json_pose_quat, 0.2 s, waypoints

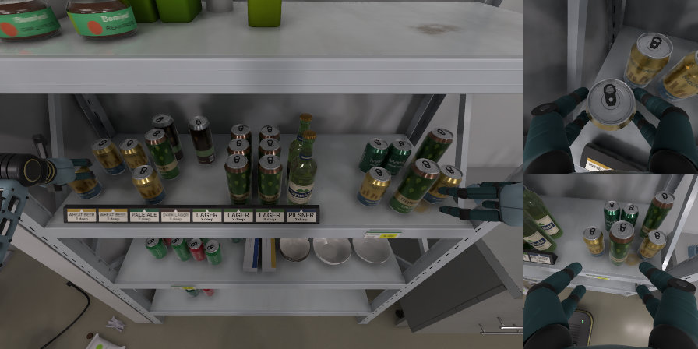R 417 -403 208, 70 9 -71, 14 -99 0, 75, tips 19 -46 131, 19 46 131, -19 46 131, -19 -45 131. L 599 534 92, 66 24 -71, 34 -94 0, 57, tips 19 37 131, 19 -37 131, -19 -36 131, -19 37 131. Base. Head 0 45. Camera 134 0 556, 70 0 -71, 0 -100 0
{"right": {"position": [0.417, -0.403, 0.208], "rotation": [0.025, -0.922, -0.064, -0.382], "gripper": 0.075, "thumb": [0.019, -0.046, 0.131], "index": [0.019, 0.046, 0.131], "middle": [-0.019, 0.046, 0.131], "ring": [-0.019, -0.045, 0.131]}, "left": {"position": [0.599, 0.534, 0.092], "rotation": [0.065, -0.911, -0.160, -0.376], "gripper": 0.057, "thumb": [0.019, 0.037, 0.131], "index": [0.019, -0.037, 0.131], "middle": [-0.019, -0.036, 0.131], "ring": [-0.019, 0.037, 0.131]}, "base": [0.000, 0.000, 0.000], "head": [-0.001, 0.786]}

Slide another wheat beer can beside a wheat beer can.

{"right": {"position": [0.416, -0.403, 0.208], "index": [0.019, 0.045, 0.131]}, "left": {"position": [0.599, 0.535, 0.092], "gripper": 0.039, "thumb": [0.019, 0.021, 0.128], "index": [0.019, -0.013, 0.126], "middle": [-0.019, -0.014, 0.127], "ring": [-0.019, 0.013, 0.126]}, "head": [0.001, 0.786]}
